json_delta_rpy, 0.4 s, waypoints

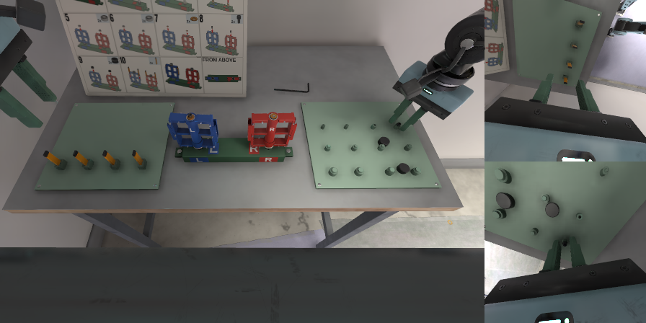R 537 -364 24, 1 1 -100, 77 64 1, 18. L 448 324 165, 0 1 -100, -100 0 0, 45. Base. Head 0 60. Camera 190 0 442, 50 0 -87, 0 -100 0

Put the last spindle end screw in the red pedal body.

{"right": {"position": {"x": -0.1, "y": 0.1, "z": 0.1}, "rotation": {"roll": -0.3, "pitch": 0.0, "yaw": 0.3}, "grip": 0.00}, "left": {"position": {"x": 0.0, "y": 0.1, "z": 0.0}}, "head": {"pan": 0.1, "tilt": -0.1}}
